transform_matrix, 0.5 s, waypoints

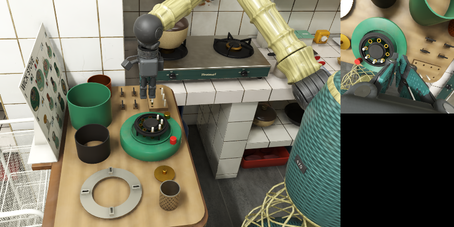R 652 -288 170, -1 -1 -100, 0 -100 1, 5. Camera 756 587 800, -16 -76 -63, -98 16 6
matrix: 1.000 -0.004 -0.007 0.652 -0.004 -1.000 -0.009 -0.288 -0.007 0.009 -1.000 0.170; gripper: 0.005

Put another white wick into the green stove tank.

matrix: 1.000 -0.004 -0.003 0.660 -0.004 -1.000 0.000 -0.257 -0.003 0.000 -1.000 0.147; gripper: 0.000
